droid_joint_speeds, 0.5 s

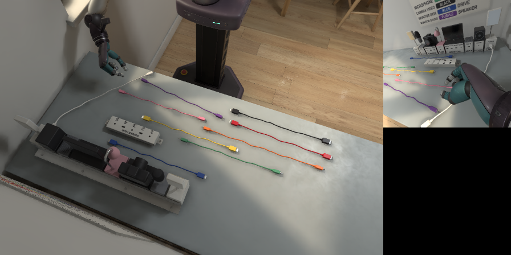R joints 92 79 51 91 8 45 -53, 436 -227 879, 2 77 -64, 100 -2 1, 7, tips 15 31 124, 16 62 126, 6 44 74, -10 40 66, -22 39 60. Torso joints 733. Base. Camera 969 316 1797, -39 -17 -90, -37 93 -1

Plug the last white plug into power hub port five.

[-0.23, -0.03, -0.06, 0.05, -0.56, 0.51, -0.49, 0.93, 0.000, 0.000, 0.000, 0.000, 0.000, 0.000, 0.000, 0.000, 0.000, 0.000, 0.000, 0.000, 0.000, 0.000, 0.000, -0.001, 0.000, 0.000, 0.000]
